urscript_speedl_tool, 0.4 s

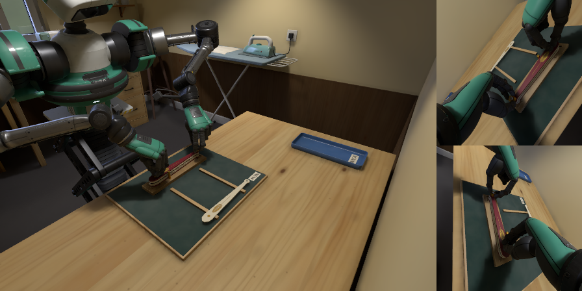R -189 444 581, 0 100 0, 98 0 19, 0, tips 15 41 124, 24 50 125, 6 50 125, -10 41 60, -21 40 55. L -81 444 716, -1 100 1, -47 -1 88, 8, tips 15 -35 124, 24 -59 125, 6 -58 125, -10 -43 56, -22 -42 51. Base. Camera 508, 0 52 85, 100 1 0

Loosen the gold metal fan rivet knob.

speedl(in_tool([0.000, 0.000, 0.000, 0.00, 0.00, 0.00]), a=5) # right
rq_move(255) # right
set_thumb([0.000, 0.000, 0.000]) # right
set_index([0.000, 0.000, 0.000]) # right
set_middle([0.000, 0.000, 0.000]) # right
set_ring([0.000, 0.000, 0.000]) # right
set_little([0.000, 0.000, 0.000]) # right
speedl(in_tool([0.002, -0.004, -0.002, 0.01, 0.00, -1.94]), a=5) # left
rq_move(255) # left
set_thumb([0.000, 0.000, 0.000]) # left
set_index([0.000, 0.000, 0.000]) # left
set_middle([0.000, 0.000, 0.000]) # left
set_ring([0.000, 0.000, 0.000]) # left
set_little([0.000, 0.000, 0.000]) # left
set_base([0.000, 0.000, 0.000])
